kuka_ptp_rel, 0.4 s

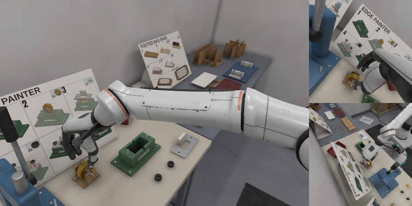R joints -16 23 82 -21 45 3, 751 199 96, 0 0 -100, 99 11 0, 49, tips 21 31 177, 34 101 178, 8 102 177, -14 57 94, -30 55 84. Torso joints 328. Camera 283 455 643, 52 -66 -54, -75 -66 8

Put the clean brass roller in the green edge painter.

PTP_REL {A1 0.28, A2 0.64, A3 2.80, A4 0.07, A5 -3.85, A6 2.38}
GRIP(38.1)
SET_thumb({thumb_x 0.2, thumb_y 6.5, thumb_z 0.0})
SET_index({index_x 0.0, index_y -5.9, index_z 0.0})
SET_middle({middle_x 0.8, middle_y -5.9, middle_z 0.0})
